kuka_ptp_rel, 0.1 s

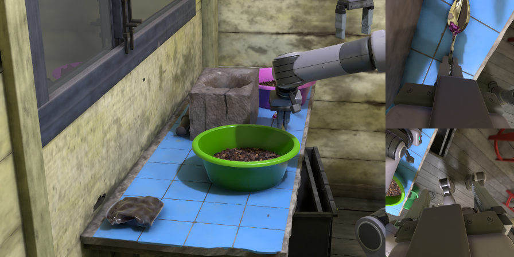R joints 113 -6 -88 70 -68 97 -102, 396 77 332, 0 0 -100, 0 -100 0, 94. L joints 70 34 -91 75 70 -56 16, 568 193 16, 30 -15 -94, -50 -87 -2, 8. Torso joints 161. Camera -940 1460 747, 80 -49 -35, -53 -85 -3

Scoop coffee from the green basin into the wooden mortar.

R: PTP_REL {A1 0.02, A2 0.00, A3 0.01, A4 0.05, A5 0.00, A6 -0.01, A7 0.05}
L: PTP_REL {A1 0.36, A2 1.13, A3 0.10, A4 1.74, A5 -0.11, A6 -0.53, A7 0.55}
L: GRIP(0.0)
